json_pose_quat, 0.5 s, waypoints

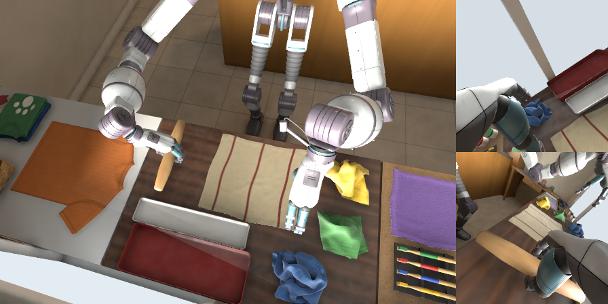R 706 -294 830, 0 0 -100, -2 100 0, 36, tips 22 37 152, 30 93 154, 6 94 154. L 841 191 1035, 0 0 -100, -100 0 0, 119, tips 22 14 152, 30 -130 154, 6 -130 154. Base. Camera 1102 118 1812, -42 -17 -89, -26 96 -7
{"right": {"position": [0.706, -0.294, 0.830], "rotation": [0.001, 0.009, -1.000, 0.000], "gripper": 0.036, "thumb": [0.022, 0.037, 0.152], "index": [0.030, 0.093, 0.154], "middle": [0.006, 0.094, 0.154]}, "left": {"position": [0.841, 0.191, 1.035], "rotation": [0.001, -0.707, 0.707, 0.002], "gripper": 0.119, "thumb": [0.022, 0.014, 0.152], "index": [0.030, -0.130, 0.154], "middle": [0.006, -0.130, 0.154]}, "base": [0.000, 0.000, 0.000]}

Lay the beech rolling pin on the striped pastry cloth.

{"right": {"position": [0.701, -0.248, 0.843], "rotation": [0.005, -0.087, -0.996, 0.001], "gripper": 0.021, "thumb": [0.025, 0.061, 0.144], "index": [0.030, 0.073, 0.150], "middle": [0.006, 0.086, 0.152]}}
